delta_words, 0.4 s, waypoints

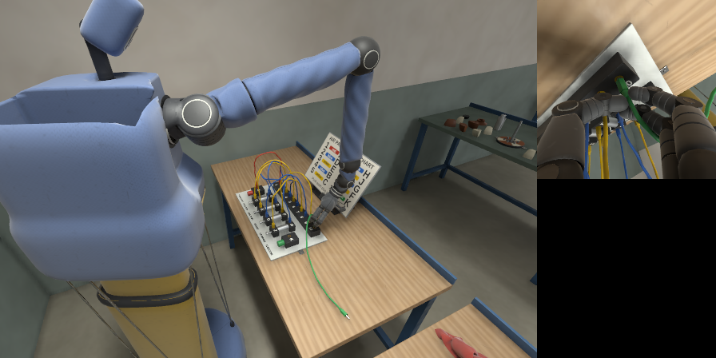R 191 916 952, -53 84 -13, -28 -32 -90, 0, tips 0 -8 156, 15 11 160, -15 0 157. Base. Camera 1847, -1 57 82, 100 2 0

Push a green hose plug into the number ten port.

R right 2 down 6 away 5 tipaway 0t500516489i500480489m500488492 B500500500
